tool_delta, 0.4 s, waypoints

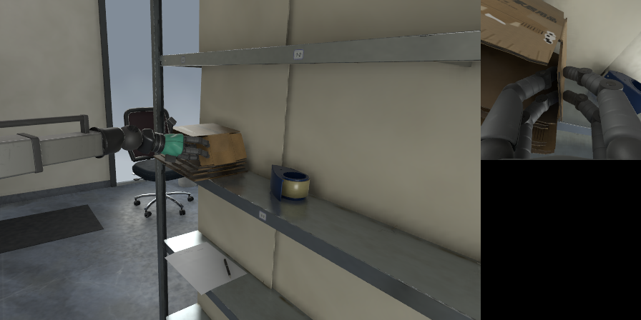R -109 239 1022, 83 24 50, 55 -42 -72, 1, tips 18 -7 146, 18 10 145, -18 9 146, -18 -7 145. Camera 1242, 1 25 97, 100 -4 0

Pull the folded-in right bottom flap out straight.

R500500500500500500517t500490500i500508501m500509500r500490502
